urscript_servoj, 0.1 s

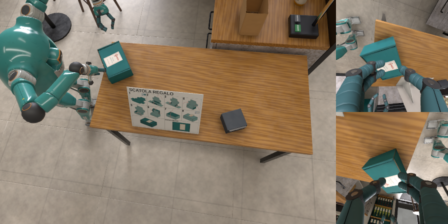R joints 130 84 -105 127 -74 47 68, 439 -135 179, 21 41 -89, -98 10 -19, 26, tips 0 -22 146, 12 21 146, -12 21 146. L joints 118 79 -88 106 -61 63 44, 499 160 210, 11 -41 -90, 99 -3 13, 30, tips 0 24 145, 12 -23 146, -12 -23 146. Torso joints 437. Base. Camera 885 -874 1364, -5 34 -94, 99 -9 -8
servoj([2.2672, 1.4608, -1.8322, 2.2199, -1.2866, 0.8163, 1.1782]) # right
rq_move(203) # right
set_thumb([0.000, -0.022, 0.146]) # right
set_index([0.012, 0.021, 0.146]) # right
set_middle([-0.012, 0.021, 0.146]) # right
servoj([2.0604, 1.3875, -1.5433, 1.8543, -1.0560, 1.1078, 0.7681]) # left
rq_move(195) # left
set_thumb([0.000, 0.024, 0.145]) # left
set_index([0.012, -0.023, 0.146]) # left
set_middle([-0.012, -0.023, 0.146]) # left
set_torso([0.437])
set_base([0.000, 0.000, 0.0000])

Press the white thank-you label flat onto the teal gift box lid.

servoj([2.3152, 1.3420, -1.8716, 2.3272, -1.4691, 0.7862, 1.4591]) # right
rq_move(202) # right
servoj([2.0567, 1.3858, -1.5445, 1.8533, -1.0557, 1.1059, 0.7669]) # left
set_base([0.000, 0.000, 0.0002])
